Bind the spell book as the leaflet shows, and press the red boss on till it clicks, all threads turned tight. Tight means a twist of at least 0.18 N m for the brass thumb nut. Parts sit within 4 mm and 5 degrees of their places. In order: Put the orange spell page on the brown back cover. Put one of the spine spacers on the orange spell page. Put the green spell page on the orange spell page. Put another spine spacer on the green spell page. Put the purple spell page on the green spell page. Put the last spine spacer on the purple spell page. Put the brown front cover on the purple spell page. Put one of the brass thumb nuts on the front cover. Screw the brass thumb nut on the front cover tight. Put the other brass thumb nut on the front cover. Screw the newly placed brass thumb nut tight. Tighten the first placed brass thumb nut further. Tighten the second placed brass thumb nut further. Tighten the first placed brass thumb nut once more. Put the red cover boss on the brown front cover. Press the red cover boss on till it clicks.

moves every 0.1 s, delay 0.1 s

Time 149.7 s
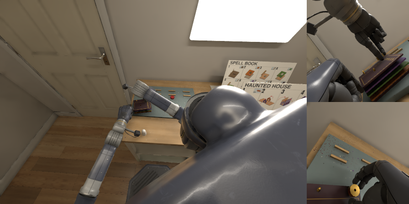C552 R493637368500600500534500594033t515524624i524573626m506571625r490541562l479540556e550618315 L468642348512574566487567427000t521456580i517452625m506457574r490460566l478461560e434628222 E459552

Ri500499500r500500502l500499502 Li499500500
R499499499r500500502l500500502 Li499500500
R497499500 Li500501500
R497499501500489500500i500499500l500500501
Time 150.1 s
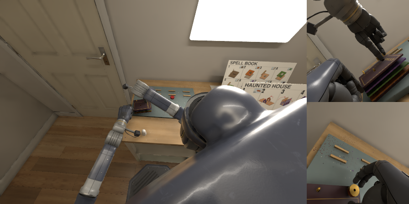C552 R492637368500600500534500594035t515522625i524573626m507572625r490540565l479539559e549618315 L468642348512574566487567427000t521456580i517452625m506457574r490460566l478461560e434628222 E459552

R499499500500469500500e523500489
R501499499500455500500 Li500499500
R501499498500450500500e537494484
R501499498500450501500 Li500501500
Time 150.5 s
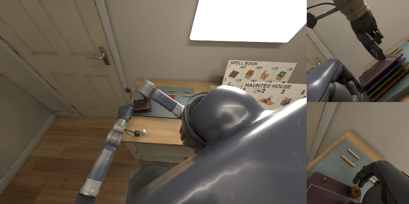C552 R492637369501600499485501599035t515522625i524572626m507572625r490540566l479539560e562617309 L468642348512574566487567427000t521456580i517453624m506457574r490460566l478461560e434628222 E459552

R501499499500450501500 Li500500501
R501499500500450501500
R501498500500449501500
R501498500500449501500 Li500499500
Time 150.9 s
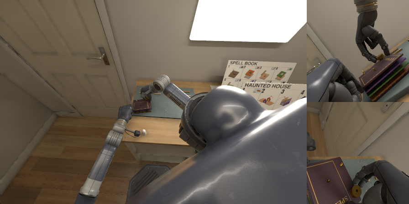C552 R492637369501600499421501562035t515522625i524572626m507572625r490540566l479539560e573608311 L468642348512574566487567427000t521456580i517453624m506457574r490460566l478461560e434628222 E459552

R500498500500450501500
R499498500500450501500
R499499500500450501500e483477535
R499499500500450501500 Li499497501
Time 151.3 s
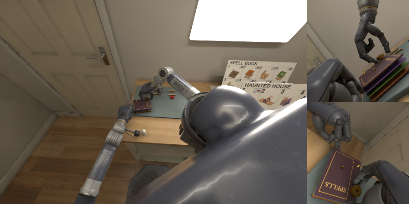C552 R492637369501600499400501490035t515522625i524572626m507572625r490540566l479539560e571598324 L468642348512574566487567427000t521456580i518454624m506457574r490460566l478461560e434628222 E459552

R500498500501450500500
R499499499501449500500e465475533
R499499499500450500500 Li499496501
R499498500500462500500
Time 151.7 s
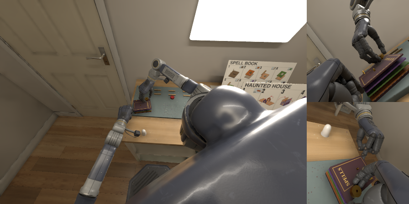C552 R492637369500600500435500424035t515522625i524572626m507572625r490540566l479539560e556588339 L468642348512574566487567427000t521456580i517453624m506457574r490460566l478461560e434628221 E459552

R499499499500481500500
Li499497501
Li500498501
Li500499500
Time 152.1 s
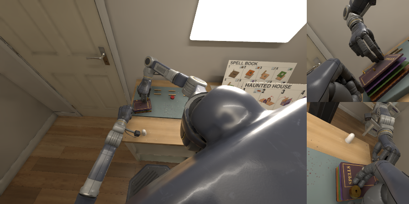C552 R492637370500600500457500410035t515522625i524572626m507572625r490540566l479539560e552586341 L468642348512574566487567427000t521456580i517452625m506457574r490460566l478461560e434628221 E459552

R501499499t500506500i500494500m500495500
Li500501500
R502500498i500494500m500495500
R501500498t500505500i500495500m500495500
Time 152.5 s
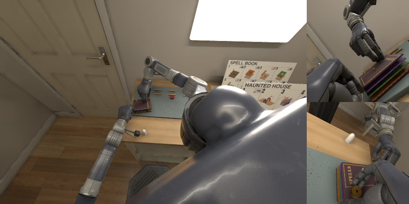C552 R492637370500600500456500410026t515526625i524567626m507568625r490540566l479539560e553586341 L468642348512574566487567427000t521456580i517452624m506457574r490460566l478461560e434628221 E459552

Rt500502500i500498500m500499500
Rt500504499i500497499m500498499r500500499l500500499
R501499499500512500500t501509497i499495498m499496498r500500497l500500498e510502496 Li500499500
R501499499500532500500t501514495i499492497m499493497l501500497
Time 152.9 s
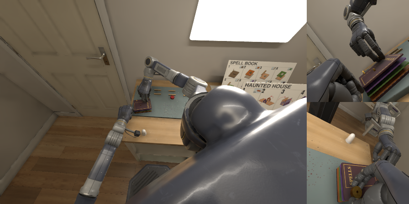C552 R493637370500600500454500411019t515530624i524563625m507566625r490540566l479539559e555586340 L468642348512574566487567427000t521456580i517453624m506457574r490460566l478461560e434628221 E459552

R501499498501545500500t502513495m499493497r500500497
R501499498501549500500t502513496i499493498m500491497r500500497l501501497e536522470
R501499498500550501500
R500499498500550501500r500500497l500500498
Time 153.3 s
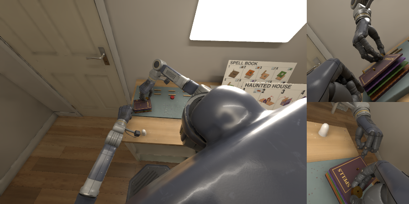C552 R493637369501600500409501458013t515534623i523560624m506565624r490540562l479539556e569596327 L468642348512574566487567427000t521456580i517452624m506457574r490460566l478461560e434628221 E459552

R499499497500550500500r500500497l500500498e522519467
R500499497500550500500
R500499497500550500500r500501497l500501498
R499499497500550500500
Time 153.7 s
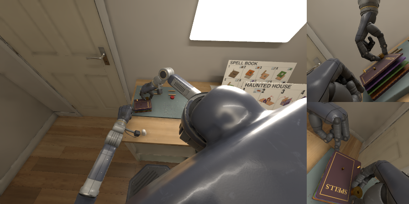C552 R493637369500600500405500532015t515533623i524561625m506565625r490540559l479540553e576604313 L468642348512574566487567427000t521456580i517452624m506457574r490460566l478461560e434628222 E459552

R499499498500550500500
R499499498500551500500r500501499l500501499
R499499499500551500500
R499499499500551500500
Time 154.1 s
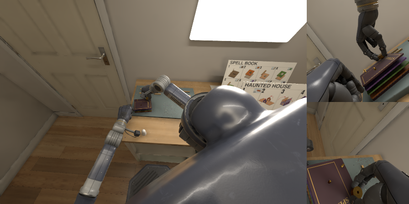C552 R492637369500600500453500589015t515532623i524561625m506565625r490541557l479541552e566614308 L468642348512574566487567427000t521456580i517452624m506457574r490460566l478461560e434628222 E459552

R499500499499551499500t501513496r499501499l500501499e461508517
R499500498499550499500 Li499497501
R499499498500539499500 Li500500501
R500500498500519498500t501512496i499495499m499491497r500501500 Li499497501
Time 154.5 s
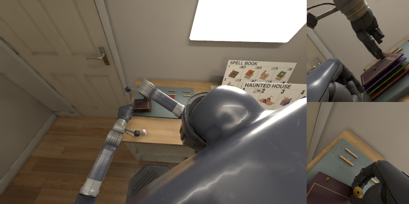C552 R492637369499600500525500597013t515534623i523560624m506565625r490542556l478542551e551617314 L468642348512575566487567427000t521456580i517452624m506457574r490460566l478461560e434628222 E459552

R500500498500505498500 Li500499500
Rt502512496 Li500501500
Li500499500
Rt501511497i500496499
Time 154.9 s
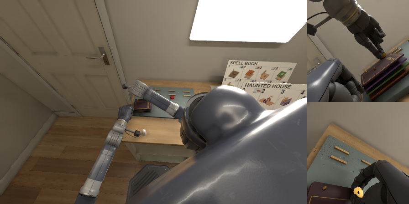C552 R492637369500600501534499594010t515536623i523558624m506563625r490543556l478542551e550617316 L468642348512574566487567427000t521456580i517453624m506457574r490460566l478461560e434628222 E459552

Rt501510497m500493498 Li500499500
Rt500505499i500499500m500496499
Rt500500499i500502501m500499500 Li500501500
Rt499497500i500504501m500501500 Li500502500
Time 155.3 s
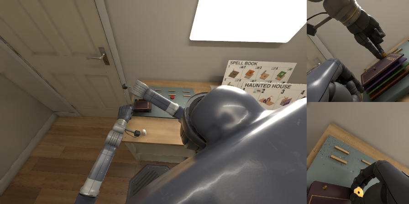C552 R492637369500600501534499594008t516536623i523556624m506564625r490543556l478542551e550617316 L468642348512574566487567427000t521456580i517452624m506457574r490460566l478461560e434628222 E459552

Rt499497500i500505500m500503499
Rt500496500i500505500m500504499 Li500499500
Rt500493500i500510500m500506499r500499501l500499501
Rt500490501i500511501m500507501r500500503 Li500498501
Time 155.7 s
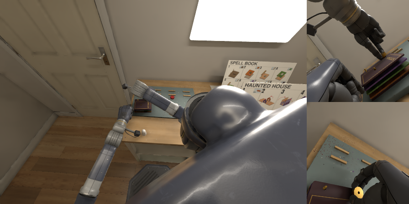C552 R492637369500600500534500594017t515532623i523561624m506568625r490543556l478542551e550617316 L468642348512574566487567427000t521456580i518454624m506457574r490460566l478461560e434628222 E459552

Rm501503501r500499504l501498505
Rr500497505l500499503
Rr500498506l500498506
R502499499t500499501r500500504l500499504
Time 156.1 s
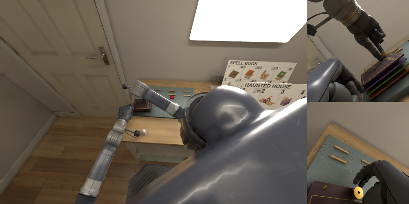C552 R492637369500600500534500594033t515523624i523571625m506572625r490541561l478540555e550617316 L468642348512574566487567427000t521456580i518453624m506457574r490460566l478461560e434628222 E459552

R505499501r500501503l501499504
R506499502500492500500t500499500r500500502e512499497
R504499501499473500500e526499489 L498500499
R502499499499457500500e536498482 L497499501
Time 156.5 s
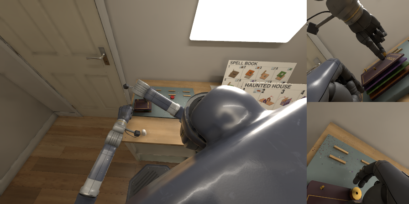C552 R494637370500600500524500597034t515522624i523571625m507572625r490541565l479539559e555617313 L468642348512574566487567427000t521456580i518452624m506457574r490460566l478461560e434628222 E459552

R501499498500451501500 L498499504
R500499498501450501500e537488489 L499499506
R499499499500449500500 L499499506
R500499499500449500500 L500499505
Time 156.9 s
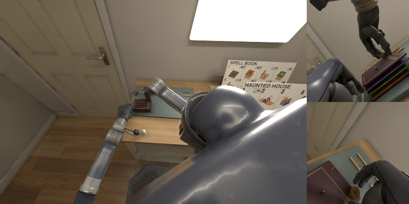C552 R494637369501600500453501588034t515522624i523571625m507572625r490541565l479539559e571612309 L467641351512574566487567427000t521456580i518452624m506457574r490460566l478461560e432627225 E459552

R500498499500450501500 L501500502
R500498499500450501500 L502500499
R500498499500450501500 L501499498
R499499499499450501500
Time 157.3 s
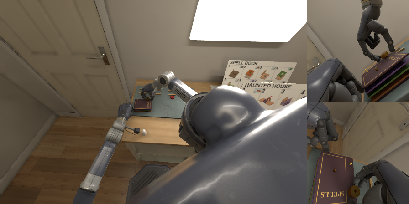C552 R494637369501600500405501532035t515522624i523571625m507572625r490541565l479539559e576601316 L468642352512574566487567427000t521456580i518452624m506457574r490460566l478461560e433627225 E459552

R499499499500449501500
R499498499500449501500
R499498499500450500500e470476536
R499499499500450500500
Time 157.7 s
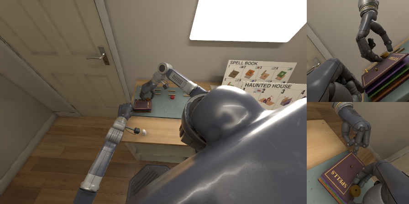C552 R494637369500600500410500457035t515522624i523571625m507572625r490541566l479539559e567592331 L468642352512574566487567427000t521456580i518452624m506457574r490460566l478461560e433627225 E459552

R500499499500450500500
R500499498500458501500e466481523
R500499499500477500500
hold
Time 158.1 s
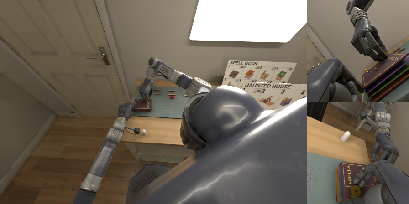C552 R494637369500600499454499411035t515522624i523571625m507572625r490541566l479539559e555585341 L468642351512574566487567427000t521456580i518452624m506457574r490460566l478461560e433627225 E459552

R501499498501500500500
hold
hold
R499500499t500504500i501495500m500495500
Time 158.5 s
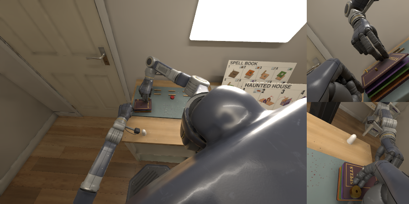C552 R494637369500600500456500410035t515522624i523571625m507572625r490541566l479539559e555585341 L468642351512574566487567427000t521456580i518452624m506457574r490460566l478461560e433627225 E459552

hold
R499500499t500504500i500495500m500495500
Rt500503500i500495500m500495500
Rt500503500
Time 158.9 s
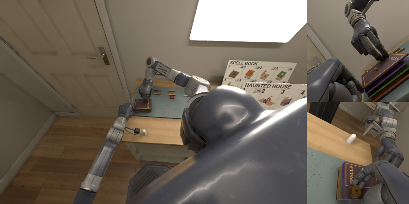C552 R494637369500600500456500410026t515526624i524566625m507567626r490541566l479539559e554585341 L468642351512574566487567427000t521456580i518452624m506457574r490460566l478461560e433627225 E459552

R500499498500503500500t500503501m500499500
R501499498500521500500t500504501i500501500
R501499498500540500500t500501500i499498500m500498500e532517480
R502499498500548500500t500505498i499496499m500496499r500500499l500500499
